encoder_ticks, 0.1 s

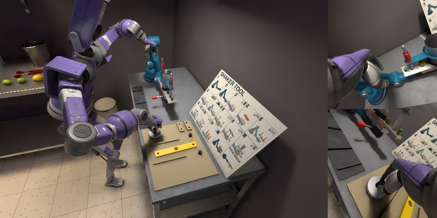R joints 93 68 -94 122 56 -38 21, 430 -173 54, 0 0 -100, 72 69 0, 6, tips 15 32 124, 16 61 125, 7 44 68, -10 41 59. L joints 140 81 -91 138 73 -96 78, 404 300 306, 0 0 -100, -91 -42 0, 22, tips 15 -21 124, 15 -72 126, 6 -43 74, -10 -40 66. Torso joints 433. Base. Camera 490 -841 796, 0 76 -65, 100 0 -1
3111,2824,973,3437,2686,1616,2287,6,15,32,124,16,61,125,7,44,68,-10,41,59,3644,2969,1012,3616,2879,956,2931,22,15,-21,124,15,-72,126,6,-43,74,-10,-40,66,433,0,0,2048

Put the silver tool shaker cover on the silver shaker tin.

3152,2823,1004,3477,2729,1554,2299,0,17,49,119,18,45,120,7,44,66,-10,41,58,3643,2969,1011,3616,2879,957,2930,22,15,-21,124,15,-72,126,6,-44,73,-10,-41,66,434,0,0,2048
